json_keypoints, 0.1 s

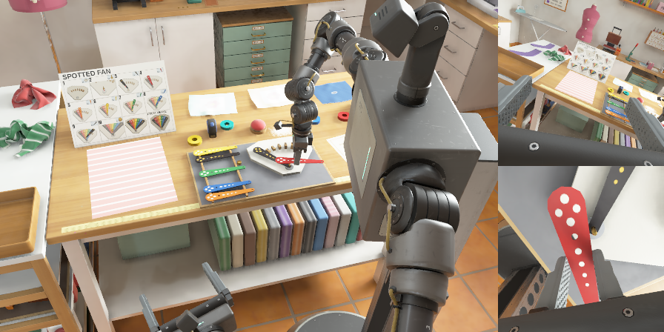R 227 -453 87, 4 0 -100, 0 -100 0, 28. L 508 378 475, 52 -85 -9, -85 -52 9, 110. Camera 372 832 1152, 2 -76 -65, -100 -3 1
{"right": {"points": [221.9, -452.7, 206.8, 227.4, -428.6, 86.9, 227.1, -476.5, 86.9]}, "left": {"points": [445.7, 480.5, 485.2, 452.7, 344.3, 480.7, 562.8, 412.4, 468.6]}}

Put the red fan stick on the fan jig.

{"right": {"points": [256.0, -487.8, 206.7, 264.4, -480.0, 86.8, 257.8, -498.8, 86.8]}, "left": {"points": [446.7, 479.4, 485.1, 453.9, 343.2, 480.5, 563.8, 411.4, 468.3]}}
